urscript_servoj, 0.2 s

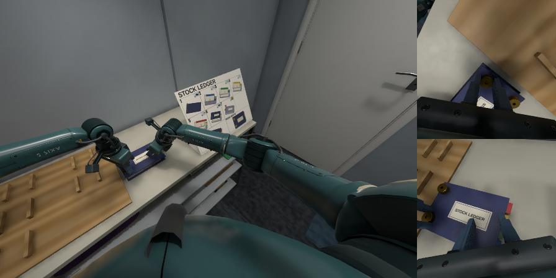R joints 60 0 -72 61 -122 49 -5, 570 143 42, 33 56 -76, 86 -50 0, 44. L joints 78 47 -94 93 -99 78 -166, 482 238 42, 0 1 -100, 56 83 1, 24. Torso joints 390. Base. Camera 109 -17 521, 70 -15 -70, -21 -98 0
servoj([1.0415, 0.0065, -1.2507, 1.0687, -2.1243, 0.8622, -0.0866]) # right
rq_move(153) # right
servoj([1.3624, 0.8158, -1.6453, 1.6309, -1.7348, 1.3595, -2.8922]) # left
rq_move(200) # left
set_torso([0.390])
set_base([0.000, 0.000, 0.0000])

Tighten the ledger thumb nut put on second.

servoj([1.0401, 0.0040, -1.2535, 1.0621, -2.1247, 0.8625, -0.0899]) # right
servoj([1.3530, 0.8155, -1.6316, 1.6291, -1.7391, 1.3674, -2.6768]) # left
rq_move(165) # left
set_base([0.000, 0.000, 0.0004])
